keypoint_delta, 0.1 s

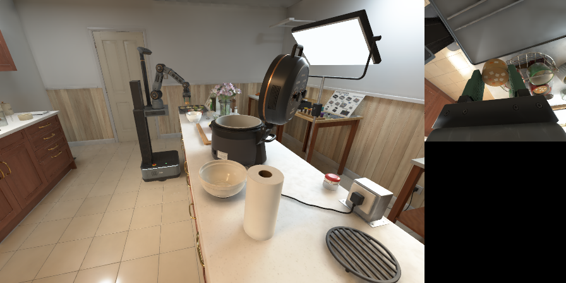R -309 396 2162, 0 100 1, 100 0 7, 48. Base. Camera 545, 0 40 92, 100 1 0

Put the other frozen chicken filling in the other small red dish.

R524488455505501500496501499 B500500500
